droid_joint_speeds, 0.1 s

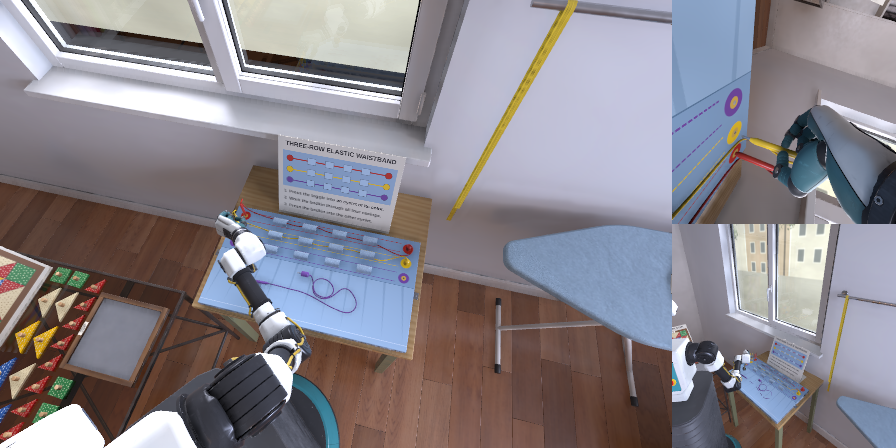R joints 11 15 84 18 -25 -79, 601 -373 76, 69 -58 -43, 64 77 -1, 0, tips 18 35 106, 19 55 108, 7 45 63, -10 43 56, -22 42 51. Torso joints 359. Base. Camera -95 -278 1118, 38 -29 -88, -62 -79 -1

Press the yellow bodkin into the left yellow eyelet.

[0.00, 0.00, 0.00, 0.00, 0.00, 0.00, 1.00, 0.000, 0.000, 0.000, 0.000, 0.000, 0.000, 0.000, 0.000, 0.000, 0.000, 0.000, 0.000, 0.000, 0.000, 0.000, 0.000, 0.000, 0.000, 0.00]
